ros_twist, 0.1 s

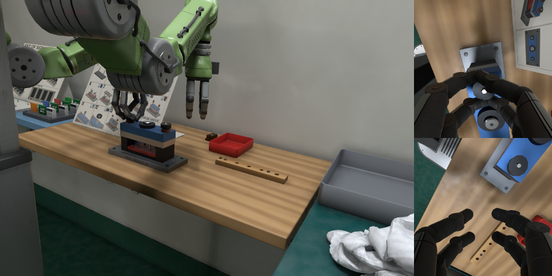R 396 -130 182, -1 0 -100, 81 58 -1, 24, tips 18 -20 147, 18 20 147, -18 20 147, -18 -20 147. L 396 109 124, 0 0 -100, 98 -21 0, 0, tips 21 -5 140, 18 -11 147, -18 1 143, -18 10 147. Base. Camera -312 -575 388, 82 47 -32, 51 -86 7

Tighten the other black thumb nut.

right_twist: {linear: {x: 0.000, y: 0.000, z: 0.000}, angular: {x: 0.00, y: 0.00, z: 0.00}}
right_gripper: {position: 0.024}
right_thumb: {thumb_x: 0.000, thumb_y: 0.000, thumb_z: 0.000}
right_index: {index_x: 0.000, index_y: 0.000, index_z: 0.000}
right_middle: {middle_x: 0.000, middle_y: 0.000, middle_z: 0.000}
right_ring: {ring_x: 0.000, ring_y: 0.000, ring_z: 0.000}
left_twist: {linear: {x: 0.000, y: -0.002, z: 0.003}, angular: {x: 0.00, y: 0.01, z: 0.32}}
left_gripper: {position: 0.000}
left_thumb: {thumb_x: 0.004, thumb_y: 0.023, thumb_z: 0.007}
left_index: {index_x: 0.000, index_y: -0.047, index_z: 0.026}
left_middle: {middle_x: 0.000, middle_y: -0.034, middle_z: 0.019}
left_ring: {ring_x: 0.000, ring_y: 0.048, ring_z: 0.017}
cmd_vel: {linear: {x: 0.000, y: 0.000}, angular: {z: 0.00}}
